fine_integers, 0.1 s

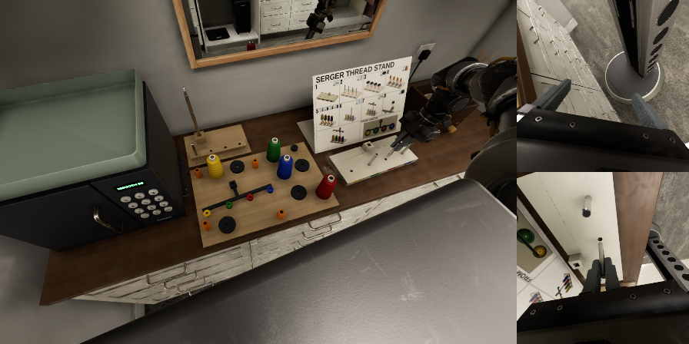R 399 -687 1004, 1 34 -94, -100 3 0, 9. L 123 202 909, -9 -66 -75, -57 65 -51, 110. Base. Head -22 57. Camera 115 -26 1621, 50 -20 -84, -37 -93 0
39876,-68750,100417,-20016,20565,3547,911,12289,20157,90942,7659,-25800,9394,11000,0,0,0,-3831,9973

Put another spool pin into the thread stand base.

39884,-68763,99798,-20003,20571,3553,0,12285,20164,90962,7659,-25798,9396,11000,0,0,2,-3813,9972
